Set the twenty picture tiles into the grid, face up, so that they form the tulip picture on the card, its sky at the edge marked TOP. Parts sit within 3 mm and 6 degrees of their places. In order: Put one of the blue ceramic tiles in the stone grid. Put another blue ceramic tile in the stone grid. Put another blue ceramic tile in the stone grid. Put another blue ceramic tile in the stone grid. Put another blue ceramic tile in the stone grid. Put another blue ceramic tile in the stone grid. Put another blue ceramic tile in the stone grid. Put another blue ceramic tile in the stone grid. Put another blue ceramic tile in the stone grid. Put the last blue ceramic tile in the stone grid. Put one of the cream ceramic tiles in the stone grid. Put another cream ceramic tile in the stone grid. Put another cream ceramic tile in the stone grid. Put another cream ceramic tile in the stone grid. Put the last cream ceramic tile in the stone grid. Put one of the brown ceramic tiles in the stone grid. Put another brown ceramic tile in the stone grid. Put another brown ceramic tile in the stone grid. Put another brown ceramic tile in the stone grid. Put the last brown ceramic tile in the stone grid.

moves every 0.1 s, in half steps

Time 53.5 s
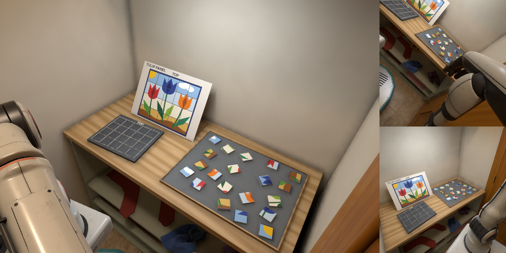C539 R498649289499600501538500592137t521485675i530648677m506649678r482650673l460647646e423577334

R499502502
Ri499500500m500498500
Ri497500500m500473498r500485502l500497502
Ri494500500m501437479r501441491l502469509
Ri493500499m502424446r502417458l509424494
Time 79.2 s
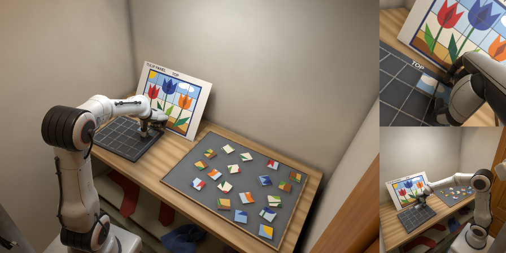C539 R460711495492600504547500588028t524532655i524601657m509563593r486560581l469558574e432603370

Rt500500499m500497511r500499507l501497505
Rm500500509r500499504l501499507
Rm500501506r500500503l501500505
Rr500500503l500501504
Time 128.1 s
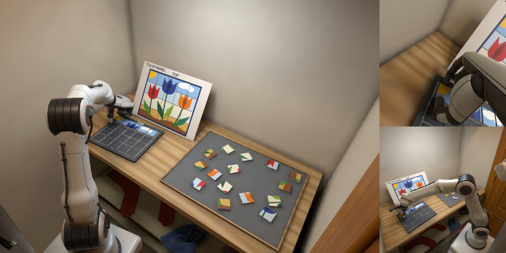C539 R414711520489599505547500588025t524535655i524598657m509564589r486561580l469559572e423609390

Rt499497500i499503500
Rm500498507r500498505l501497503
Rm500499508l501497508
Rm500499508r500496506l500498505
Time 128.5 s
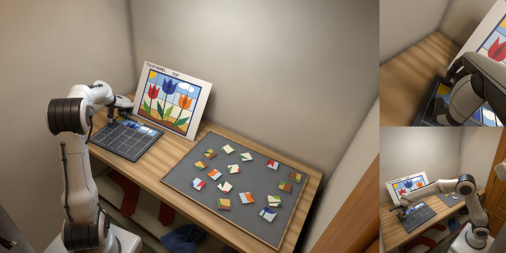C539 R414711520489599505547500588028t523532655i523600657m509562596r486559585l470556578e423609390

Rm500500509r500499507l500499503
Rm500500508r500499506l501500502
Rm500500506r500501505
Rr500500503l501500502
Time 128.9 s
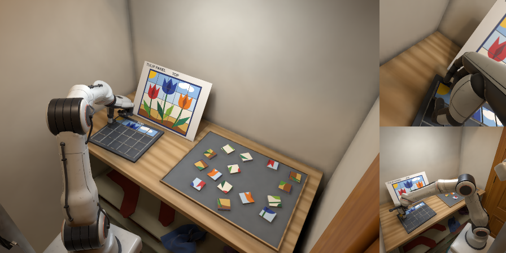C539 R414711520489599505547500588028t523532655i523600657m509562605r486557592l470556580e423609390

Rr500500502l500500502
Rl500500503
Rr500500501
R500496500t500499502i500502502l500500502
R500488500
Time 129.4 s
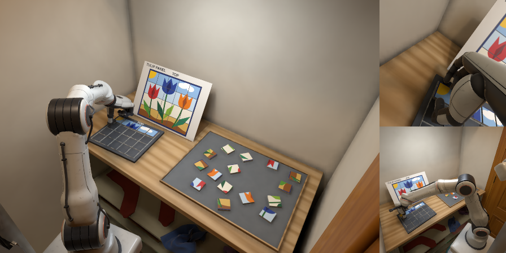C539 R414711520489599505547500588029t523532655i523601657m509562605r486557594l469556584e423609390

R507478495
R517474486
R534476474500502500500
R549484463500504500500
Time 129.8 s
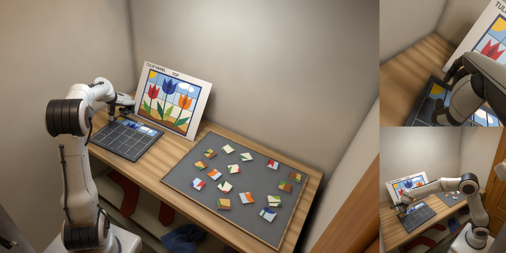C539 R418705517490599506547500588030t523531657i523602659m509562605r486557594l469556584e425607385

R566492451500504500500
R580498441500506500500
R588500435500506500500
R589502433498506499500
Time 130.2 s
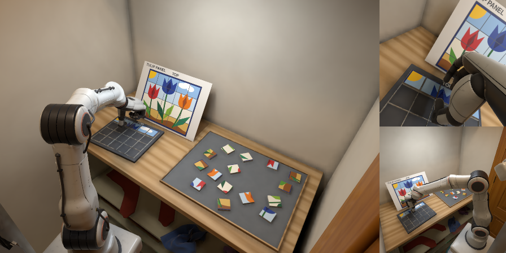C539 R435704505489599507550499586030t523531657i523602659m509562605r486557594l469556584e428603373

R589502433498506499500
R586502436498506499500
R588502435498506499500
R588502435498508499500
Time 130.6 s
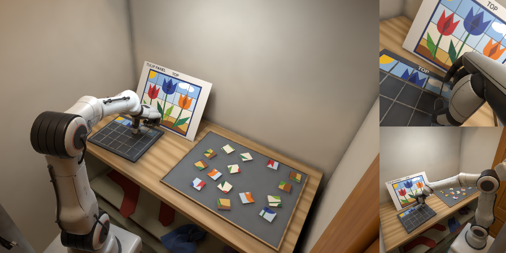C539 R454704491490599507554499584030t523531657i523602659m509562605r486557594l469556584e430602362

R588502435498508499500
R589502433498506499500
R589502433498506499500
R588502435497506497500
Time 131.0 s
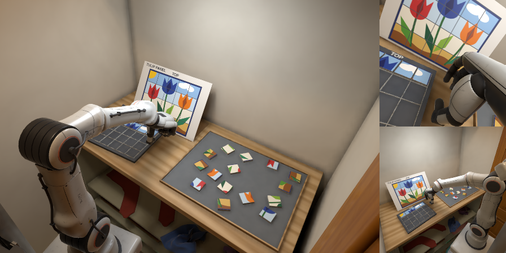C539 R473704477490599508558499581030t523531657i523602659m509562605r486557594l469556584e428601354

R588502435497506497500
R589502436498506499500
R590502435498508499500
R589502433498508499500
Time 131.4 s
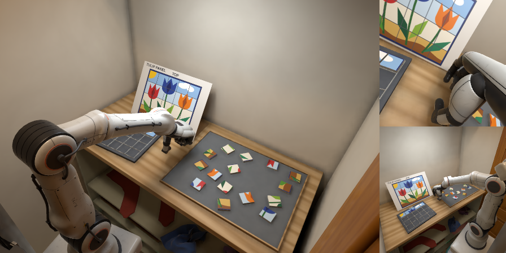C539 R493704463490599509562500578030t523531657i523602659m509562605r486557594l469556584e426601351

R589502433497506497500
R588502435497506497500
R588504435498506499500
R589504433498506499500
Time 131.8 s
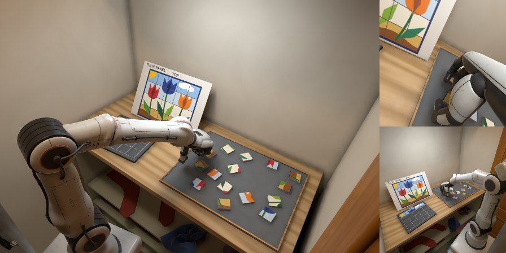C539 R512704448490599509566500576030t523531657i523602659m509562605r486557594l469556584e427601353

R585502438497506497500
R578504443497506497500
R566508451498506499500
R552514460
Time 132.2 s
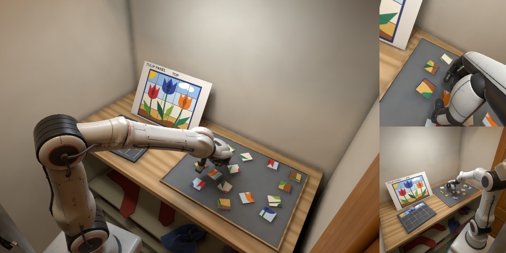C539 R530705436491599509569500573030t523531657i523602659m509562605r486557594l469556584e433601357

R536516472498504499500
R520516485
R511512493
hold
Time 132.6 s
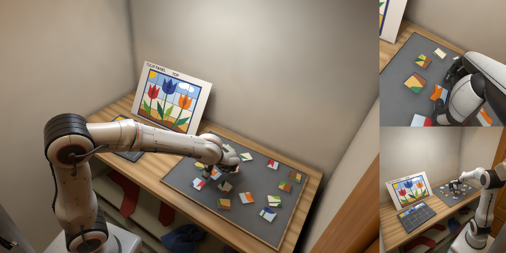C539 R535708432491599509570500572030t523531657i523602659m509562605r486557594l469556584e437602358

hold
hold
hold
hold
R497502500
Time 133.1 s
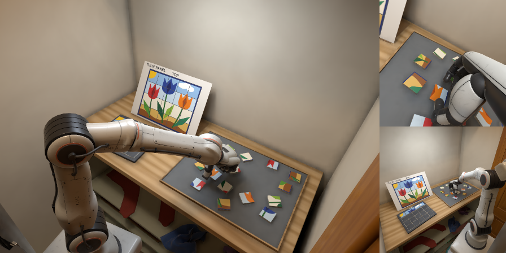C539 R535708432491599509570500572030t523531657i523602659m509562605r486557594l469556584e437602358

R496502502
hold
hold
hold
R500514500
